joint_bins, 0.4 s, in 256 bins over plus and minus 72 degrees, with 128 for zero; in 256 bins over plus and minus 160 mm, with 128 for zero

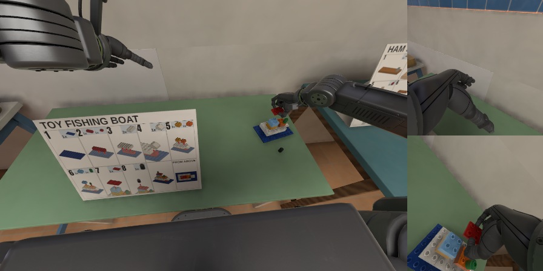R joints 97 81 -108 112 69 -46 29, 502 -358 105, 0 -1 -100, 98 19 0, 17, tips 14 19 91, 14 59 91, 5 37 54, -8 35 49, -18 34 44. L joints 146 48 -118 135 68 -72 154, 477 124 364, 53 -51 -67, -69 -73 1, 81, tips 13 10 103, 18 -89 104, 3 -89 105, -11 -90 102, -24 -88 86. Torso joints 615. Base. Camera 122 -9 535, 56 -5 -83, -10 -100 0

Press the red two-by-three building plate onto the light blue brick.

128 132 130 132 129 127 126 4 128 128 128 128 128 128 128 128 128 128 128 128 128 128 128 128 128 128 128 128 128 128 255 128 128 128 128 128 128 128 128 128 128 128 128 128 128 128 128 128 128 128
